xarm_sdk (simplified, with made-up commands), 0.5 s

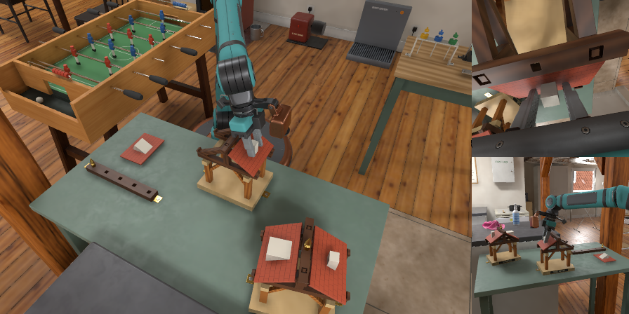R 383 465 191, -8 26 -96, -95 -30 0, 38. Camera 879 903 825, -49 -50 -71, -72 70 0
arm.set_servo_cartesian([382.7, 465.5, 191.0, -180.0, 15.8, -72.2])
arm.set_gripper_position(297)

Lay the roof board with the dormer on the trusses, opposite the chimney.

arm.set_servo_cartesian([384.8, 457.5, 238.0, -180.1, 15.8, -73.3])
arm.set_gripper_position(529)
